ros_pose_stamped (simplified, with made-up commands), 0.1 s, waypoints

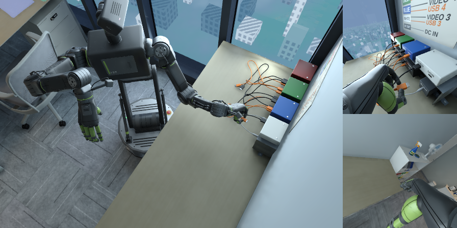R 502 -50 525, 0 0 -100, 100 0 0, 96, tips 15 -12 123, 21 106 124, 4 106 125, -13 107 122, -28 104 102. L 388 613 159, 32 35 -88, 72 -69 -1, 5, tips 18 -31 107, 18 -57 109, 7 -45 63, -10 -42 57, -22 -42 51. Base. Camera 989 278 1526, -45 -3 -89, 9 99 -8
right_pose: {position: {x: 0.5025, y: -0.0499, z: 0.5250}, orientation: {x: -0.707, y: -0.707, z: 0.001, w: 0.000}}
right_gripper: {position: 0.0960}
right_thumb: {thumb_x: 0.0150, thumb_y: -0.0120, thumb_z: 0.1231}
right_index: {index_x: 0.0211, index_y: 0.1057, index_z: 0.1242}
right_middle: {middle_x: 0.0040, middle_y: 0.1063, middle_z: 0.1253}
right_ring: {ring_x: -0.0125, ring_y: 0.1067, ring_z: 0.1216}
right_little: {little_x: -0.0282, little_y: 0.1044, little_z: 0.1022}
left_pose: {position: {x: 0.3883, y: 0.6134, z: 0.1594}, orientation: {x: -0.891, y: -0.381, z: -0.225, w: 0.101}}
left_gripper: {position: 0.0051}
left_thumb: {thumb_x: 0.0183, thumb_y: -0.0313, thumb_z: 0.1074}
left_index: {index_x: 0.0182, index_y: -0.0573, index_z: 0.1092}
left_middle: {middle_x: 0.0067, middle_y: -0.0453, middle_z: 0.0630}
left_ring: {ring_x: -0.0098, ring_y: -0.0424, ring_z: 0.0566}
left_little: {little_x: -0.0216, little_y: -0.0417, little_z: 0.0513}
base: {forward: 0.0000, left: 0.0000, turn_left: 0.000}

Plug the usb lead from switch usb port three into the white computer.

right_pose: {position: {x: 0.5022, y: -0.0497, z: 0.5250}, orientation: {x: -0.707, y: -0.707, z: 0.000, w: 0.000}}
left_pose: {position: {x: 0.4088, y: 0.6277, z: 0.1564}, orientation: {x: -0.873, y: -0.421, z: -0.218, w: 0.114}}
left_gripper: {position: 0.0000}
left_thumb: {thumb_x: 0.0181, thumb_y: -0.0448, thumb_z: 0.0988}
left_index: {index_x: 0.0224, index_y: -0.0382, index_z: 0.0956}
left_middle: {middle_x: 0.0067, middle_y: -0.0444, middle_z: 0.0634}
left_ring: {ring_x: -0.0100, ring_y: -0.0415, ring_z: 0.0577}
left_little: {little_x: -0.0208, little_y: -0.0410, little_z: 0.0520}
base: {forward: 0.0004, left: -0.0003, turn_left: 0.000}
